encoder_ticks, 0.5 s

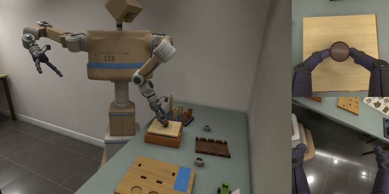R joints 67 131 -66 141 -35 37 138, 228 -369 382, 46 58 -67, 89 -33 32, 126, tips 0 -74 146, 0 74 147. L joints 90 -5 -139 111 -74 -15 6, 295 259 99, 19 46 -87, 93 -37 0, 30, tips 0 23 145, 0 -24 146. Torso joints 616. Base. Camera 1258 63 596, -94 8 -33, 8 100 1
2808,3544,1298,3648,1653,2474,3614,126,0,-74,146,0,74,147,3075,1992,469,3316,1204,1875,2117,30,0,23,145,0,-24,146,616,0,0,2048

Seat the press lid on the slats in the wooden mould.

2808,3543,1298,3648,1653,2474,3615,126,0,-74,146,0,74,147,3056,1989,458,3291,1212,1865,2105,15,0,-6,132,0,16,124,616,0,0,2048
